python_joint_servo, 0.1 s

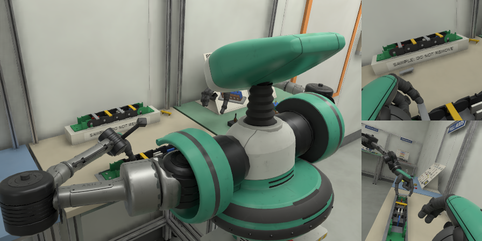R joints 85 66 -75 76 153 -84 -63, 487 -257 1027, -26 54 -80, 28 83 47, 69, tips 15 5 125, 23 89 125, 6 89 126, -10 40 66, -22 39 59. L joints 102 76 -105 133 47 -37 85, 471 131 948, 11 -49 -86, -99 2 -14, 32, tips 15 -14 124, 15 -78 125, 7 -45 63, -10 -43 56, -22 -42 51. Torso joints 232. Base. Camera -386 555 1562, 72 -53 -45, -58 -81 4
right.servo_j([1.484, 1.149, -1.317, 1.326, 2.675, -1.465, -1.097])
right.gripper.move(0.069)
right.move_thumb(0.015, 0.005, 0.125)
right.move_index(0.023, 0.089, 0.125)
right.move_middle(0.006, 0.089, 0.126)
right.move_ring(-0.010, 0.040, 0.066)
right.move_little(-0.022, 0.039, 0.059)
left.servo_j([1.786, 1.334, -1.841, 2.325, 0.818, -0.648, 1.475])
left.gripper.move(0.032)
left.move_thumb(0.015, -0.014, 0.124)
left.move_index(0.015, -0.078, 0.125)
left.move_middle(0.007, -0.045, 0.063)
left.move_ring(-0.010, -0.043, 0.056)
left.move_little(-0.022, -0.042, 0.051)
torso.move(0.232)
base.move(0.000, 0.000, 0.000)

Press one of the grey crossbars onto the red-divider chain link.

right.move_thumb(0.015, 0.004, 0.125)
right.move_index(0.023, 0.088, 0.125)
right.move_middle(0.006, 0.088, 0.126)
right.move_little(-0.021, 0.039, 0.059)
left.servo_j([1.769, 1.330, -1.844, 2.320, 0.790, -0.639, 1.491])
left.gripper.move(0.017)
left.move_thumb(0.015, -0.023, 0.123)
left.move_index(0.015, -0.070, 0.124)
left.move_ring(-0.010, -0.044, 0.055)
left.move_little(-0.021, -0.041, 0.051)
